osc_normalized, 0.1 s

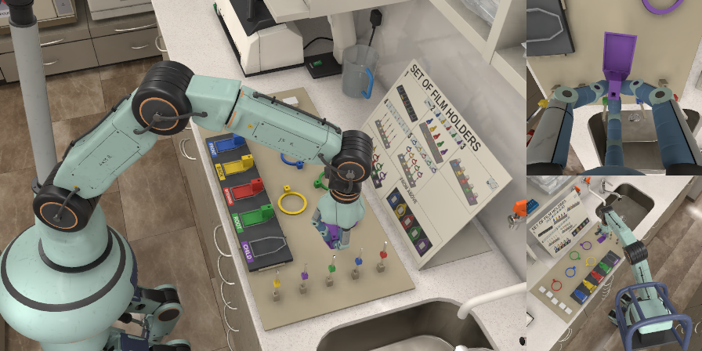R 489 -233 113, -4 2 -100, 82 -57 -4, 12, tips 0 -14 146, 12 8 146, -11 7 146. Base. Camera 145 -868 1086, 19 65 -74, 96 -29 -1

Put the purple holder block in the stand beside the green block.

[-0.049, 0.040, -0.018, -0.002, -0.003, 0.223, 1.00, 0.000, 0.006, -0.001, -0.007, -0.007, 0.000, 0.007, -0.001, -0.001, 0.000, 0.000, 0.000]
